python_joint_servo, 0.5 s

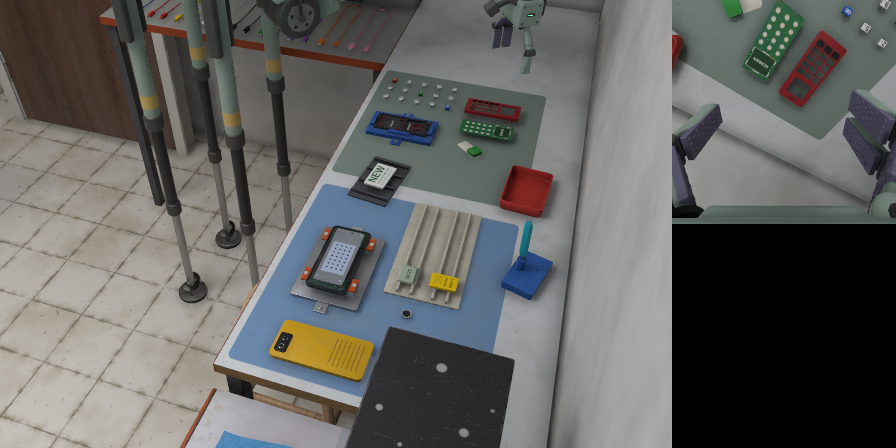R joints -46 106 76 88 74 104 101, 756 -2 186, 0 0 -100, -55 84 0, 110. Torso joints 606. Base. Camera 813 -1380 926, -24 69 -69, 95 32 -1
arm.servo_j([-0.802, 1.856, 1.326, 1.532, 1.290, 1.816, 1.762])
arm.gripper.move(0.110)
torso.move(0.606)
base.move(0.000, 0.000, 0.000)

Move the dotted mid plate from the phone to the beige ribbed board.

arm.servo_j([-0.734, 1.867, 1.341, 1.622, 1.261, 1.775, 1.506])
arm.gripper.move(0.067)
